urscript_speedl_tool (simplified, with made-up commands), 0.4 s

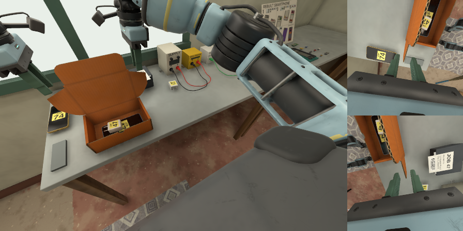R -130 231 434, -7 100 -5, -49 1 87, 27. L -371 229 301, 8 100 5, 47 0 -88, 28. Base. Camera 445, 0 77 64, 100 0 0

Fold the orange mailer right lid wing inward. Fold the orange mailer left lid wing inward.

right: speedl(in_tool([0.000, -0.001, 0.012, 0.00, 0.00, 0.01]), a=5)
right: rq_move(192)
left: speedl(in_tool([-0.001, 0.000, 0.011, -0.01, -0.01, 0.00]), a=5)
left: rq_move(191)
set_base([0.000, 0.000, 0.000])
